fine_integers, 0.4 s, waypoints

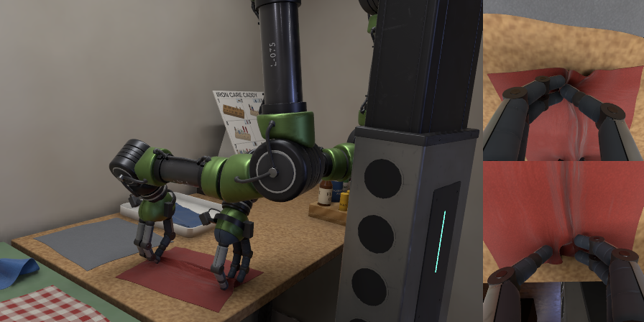R 164 167 818, 0 -3 -100, 24 -97 3, 28, tips 0 -23 145, 12 22 147, -12 22 147. L 349 227 820, 0 1 -100, 13 -99 -1, 0, tips 0 5 142, 12 -7 145, -12 -7 144. Base. Camera -419 752 1226, 69 -70 -19, -71 -71 6
16414,16683,81812,30884,3762,16,2786,0,-2292,14519,1151,2202,14681,-1152,2207,14678,34869,22686,82021,-31217,-2060,5,0,0,451,14169,1151,-668,14482,-1152,-680,14416,0,0,0

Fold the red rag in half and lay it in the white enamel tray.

16349,16888,81417,30886,3761,45,2249,0,-1870,14410,1151,1821,14577,-1152,1827,14579,34865,22692,82014,-31232,-2057,25,7,0,-757,13524,1151,424,13957,-1152,358,13931,-2,-3,1
